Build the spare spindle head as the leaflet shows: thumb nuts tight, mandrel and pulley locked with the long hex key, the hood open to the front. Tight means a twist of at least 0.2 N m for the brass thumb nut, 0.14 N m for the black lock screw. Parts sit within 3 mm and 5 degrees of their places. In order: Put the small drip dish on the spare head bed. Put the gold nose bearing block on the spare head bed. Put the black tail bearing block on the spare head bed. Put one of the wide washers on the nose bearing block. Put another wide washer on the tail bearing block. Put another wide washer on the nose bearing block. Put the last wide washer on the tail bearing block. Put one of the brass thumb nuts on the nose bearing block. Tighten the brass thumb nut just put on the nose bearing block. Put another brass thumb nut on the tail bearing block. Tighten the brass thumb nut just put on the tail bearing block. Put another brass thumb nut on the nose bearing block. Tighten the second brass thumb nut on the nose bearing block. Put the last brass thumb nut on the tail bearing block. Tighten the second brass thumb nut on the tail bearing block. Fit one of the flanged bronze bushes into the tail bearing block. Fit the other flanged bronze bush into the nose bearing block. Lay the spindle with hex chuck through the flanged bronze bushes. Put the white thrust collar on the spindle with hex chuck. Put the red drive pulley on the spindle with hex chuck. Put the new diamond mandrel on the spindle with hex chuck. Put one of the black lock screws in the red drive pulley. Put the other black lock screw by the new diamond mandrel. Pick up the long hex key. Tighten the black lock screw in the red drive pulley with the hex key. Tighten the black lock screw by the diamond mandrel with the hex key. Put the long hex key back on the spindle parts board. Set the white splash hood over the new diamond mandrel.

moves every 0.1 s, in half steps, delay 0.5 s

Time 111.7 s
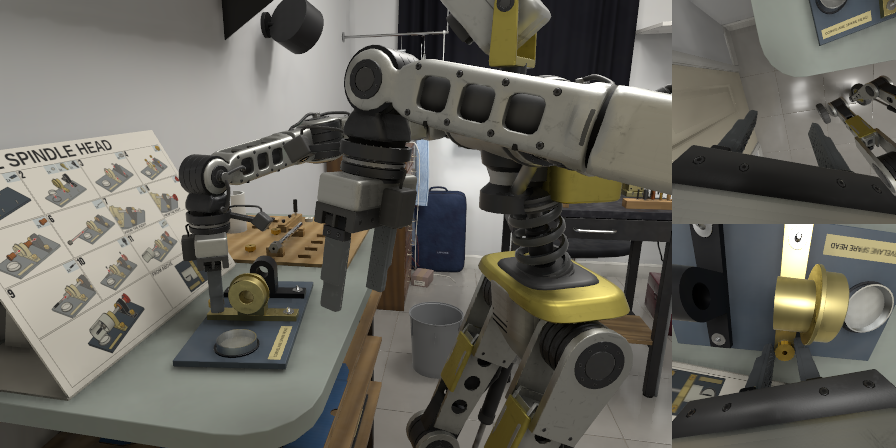C515 R450582437500600500535500406029e493520494 L505550370485599499559510580072e570510329

R499498501500620500500e501510501
R499498501500620500500
R499498504500620500500
R499498504500620500500
R499498504501620499500
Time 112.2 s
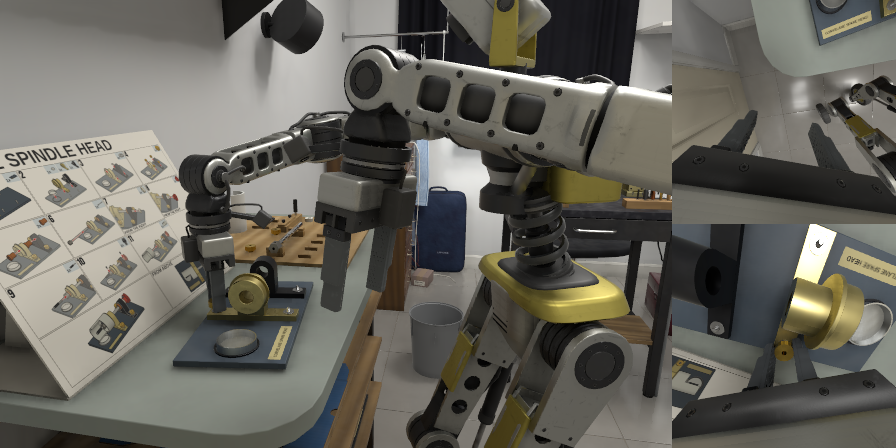C515 R450582437500600500533500405025e493520494 L505550370485599499559510580072e570510329

R499498504501620499500
R500498506500620500500
R500498506503620500500
R500498506501620499500
R501498504501620499500
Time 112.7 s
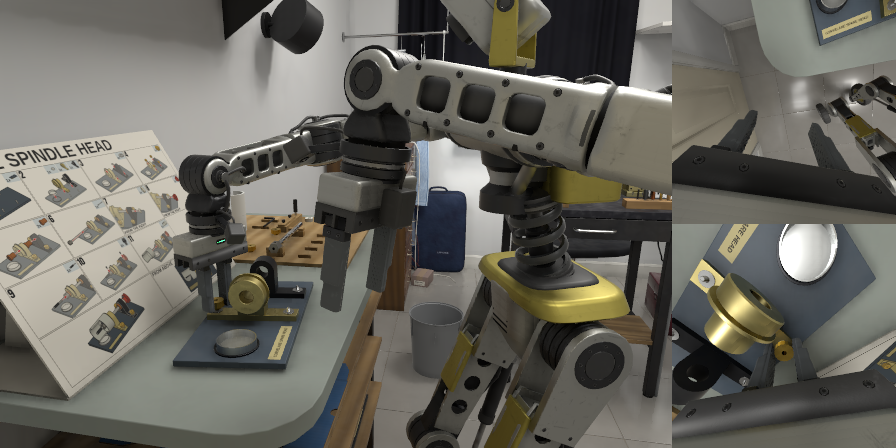C515 R450582436500600500439500420025e493522494 L505550370485599499559510580072e570510329

R503498506501616499500
R503498506501588499500
R503498506501558499500
R503498506501542499500
R504498504501540499500
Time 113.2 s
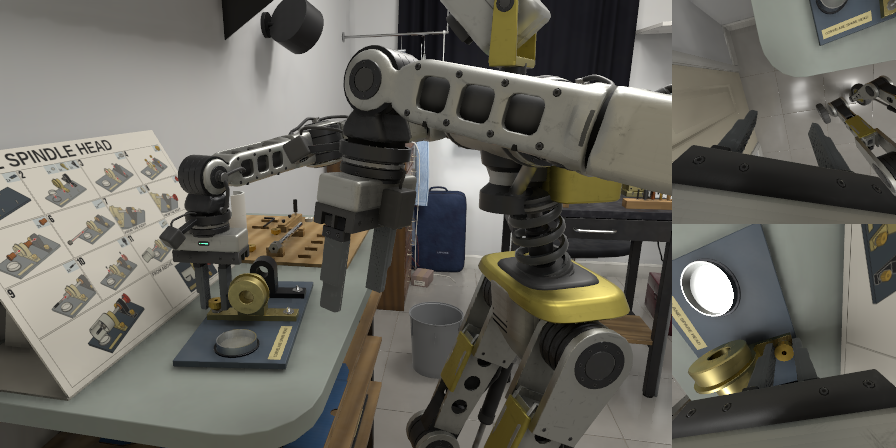C515 R450582436500600500402500517025e493522494 L505550370485599499559510580072e570510329

R504498504501540499500
R504498504501544499500
R504498504501572499500
R504498504501602499500
R504498504501616499500
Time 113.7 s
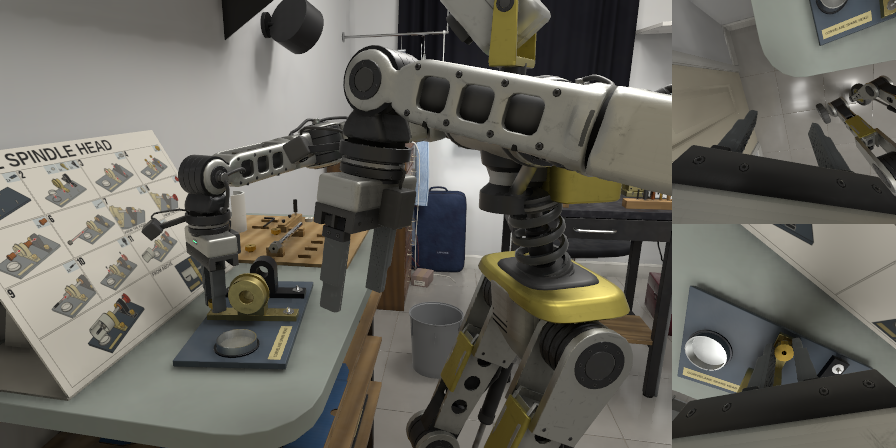C515 R450582436499600499444500583025e493523494 L505550370485599499559510580072e570510329

R503498503501618499500
R504498501501620499500
R504498501500620500500e503512500
R504498501499618499500
R503498500499618499500
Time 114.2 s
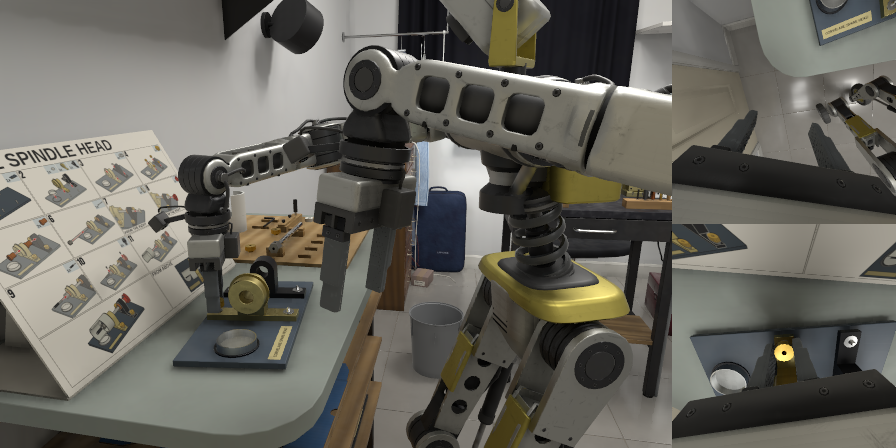C515 R449582436499600500504500600025e493523494 L505550370485599499559510580072e570510329

R503498500500620500500
R503498500500612500500
R501498501500572500500
hold
hold
